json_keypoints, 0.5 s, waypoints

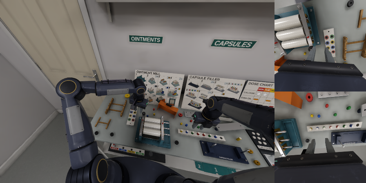R 384 -300 151, 0 0 -100, 1 -100 0, 34. L 438 77 151, 1 0 -100, 27 96 1, 31. Base. Camera 54 14 708, 71 13 -69, 18 -98 0
{"right": {"points": [383.7, -300.0, 271.3, 383.3, -273.3, 151.2, 384.1, -327.0, 151.3]}, "left": {"points": [436.9, 76.8, 270.9, 444.3, 101.7, 151.0, 430.8, 52.9, 150.7]}, "base": [0.0, 0.0, 0.000]}

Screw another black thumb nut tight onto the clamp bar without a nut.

{"right": {"points": [338.8, -233.0, 230.2, 317.9, -216.4, 110.1, 360.0, -249.8, 110.2]}, "left": {"points": [423.4, 153.8, 284.8, 407.0, 173.3, 164.9, 440.3, 135.3, 164.8]}, "base": [0.0, 0.1, 0.000]}
